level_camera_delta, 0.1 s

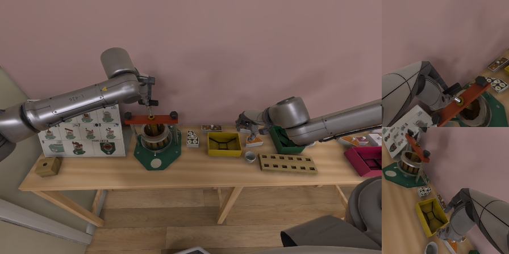R 221 541 445, 0 100 0, -51 0 86, 29, tips 13 20 134, 16 82 135, 7 47 80, -11 43 71. L -175 438 535, -1 100 -1, -10 -1 -100, 4, tips 16 -35 134, 17 -62 135, 7 -49 68, -11 -47 60. Base. Head -15 48. Camera 1598, 0 75 66, 100 0 0

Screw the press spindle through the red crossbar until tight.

R500500500500500500501t500500500i500500500m500500500r500500500 L499502499500500500496t503467485i507532483m500501500r500501500 B500500500 E501500
